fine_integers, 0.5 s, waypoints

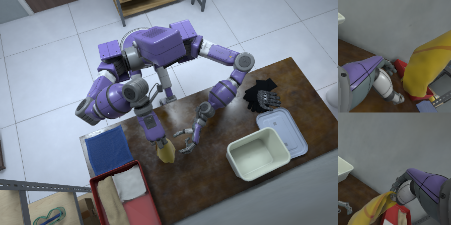R 574 -100 392, 26 2 -97, 96 9 26, 0, tips 16 43 122, 24 58 125, 6 56 124, -10 43 56. L 552 -7 117, 0 -95 -30, -100 0 0, 67, tips 15 -6 124, 24 -88 125, 6 -88 125, -10 -40 66. Base. Camera 768 -129 1200, -33 11 -94, 33 94 0
57439,-9992,39200,19790,21823,2841,0,1583,4262,12230,2350,5804,12463,593,5612,12389,-998,4316,5593,55236,-725,11713,14342,-14329,10474,6697,1483,-580,12449,2385,-8796,12546,646,-8758,12524,-1003,-4049,6621,0,0,0

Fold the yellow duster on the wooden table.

57421,-9982,39200,19789,21826,2847,40,1683,5072,11925,2258,5291,12275,553,5293,12267,-1074,4266,5553,54668,-4223,11214,14356,-14376,10447,6768,1493,-517,12447,2399,-8836,12544,642,-8794,12526,-1002,-4047,6670,9,-8,-6
